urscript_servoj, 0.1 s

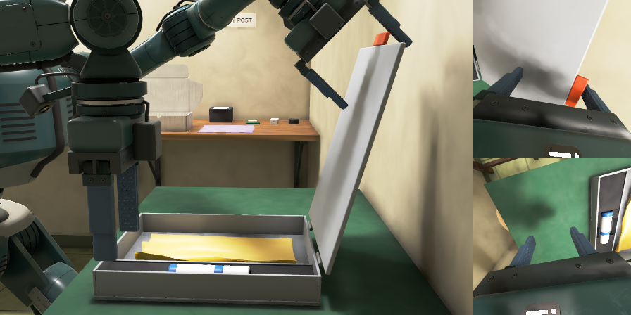R joints 107 52 -95 90 -80 98 -160, 493 -292 145, 0 0 -100, -32 95 0, 70. L joints 115 -5 -99 39 74 -80 -29, 694 41 302, 69 22 -69, 66 21 72, 110. Torso joints 253. Base. Camera 777 -673 314, -37 91 -20, 93 38 0
servoj([1.8690, 0.9063, -1.6629, 1.5755, -1.3906, 1.7103, -2.7979]) # right
rq_move(94) # right
servoj([2.0052, -0.0802, -1.7348, 0.6818, 1.2915, -1.3895, -0.4997]) # left
rq_move(0) # left
set_torso([0.253])
set_base([0.000, 0.000, 0.0000])

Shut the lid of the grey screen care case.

servoj([1.8685, 0.9058, -1.6633, 1.5761, -1.3906, 1.7102, -2.7967]) # right
servoj([2.0252, -0.0399, -1.7599, 0.8041, 1.2770, -1.3887, -0.4072]) # left
set_base([0.000, 0.000, 0.0001])
